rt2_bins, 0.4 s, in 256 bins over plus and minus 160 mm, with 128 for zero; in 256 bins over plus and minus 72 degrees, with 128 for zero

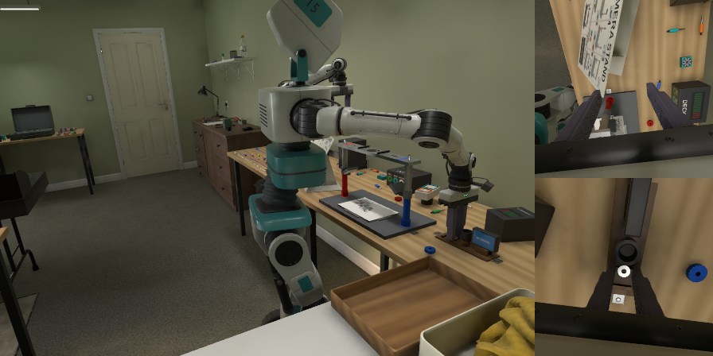R 521 -272 10, 0 0 -100, -97 -25 0, 29. L 370 401 334, 0 0 -100, 96 27 0, 78. Base. Camera -240 -1207 576, 13 95 -29, 98 -16 -7

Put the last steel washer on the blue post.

0 128 128 128 128 128 128 255 128 128 128 128 128 128 100 128 128 128
